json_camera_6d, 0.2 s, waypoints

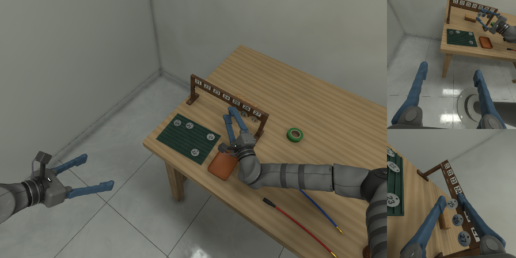R 140 -56 898, -22 -82 53, 31 -58 -76, 31. L -301 132 721, 54 -13 83, 75 52 -40, 124. Camera 829, 0 -56 -83
{"right": {"position": [0.140, -0.056, 0.898], "rotation": [-0.926, 0.002, -0.377, 0.307, -0.577, -0.757], "gripper": 0.031}, "left": {"position": [-0.301, 0.132, 0.721], "rotation": [0.383, -0.844, -0.377, 0.752, 0.521, -0.403], "gripper": 0.124}}

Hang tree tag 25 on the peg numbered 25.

{"right": {"position": [0.145, -0.061, 0.902], "rotation": [-0.926, 0.002, -0.377, 0.307, -0.578, -0.756], "gripper": 0.029}, "left": {"position": [-0.301, 0.132, 0.721], "rotation": [0.382, -0.844, -0.377, 0.752, 0.521, -0.403], "gripper": 0.124}}
